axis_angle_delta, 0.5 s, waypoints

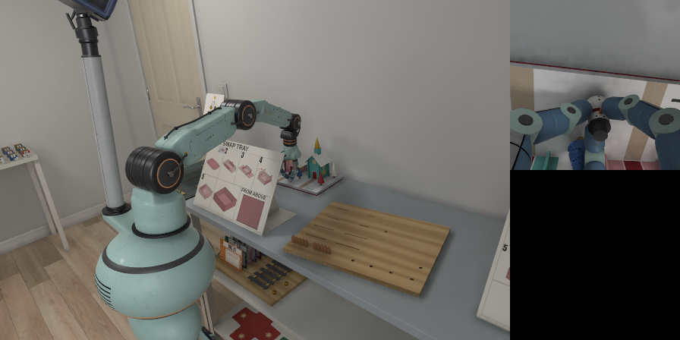R 669 155 48, -1 6 -100, 31 95 6, 12, tips 0 -11 146, 13 7 146, -13 7 146. Base. Camera -400 -899 701, 59 72 -38, 74 -66 -10

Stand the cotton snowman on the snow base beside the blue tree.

position: 0.0 0.0 -0.4; gripper: 0.1; thumb: 0.0 0.2 -0.1; index: -0.8 -0.2 -0.4; middle: 0.7 -0.2 -0.3
base: 0.0 0.0 0.0
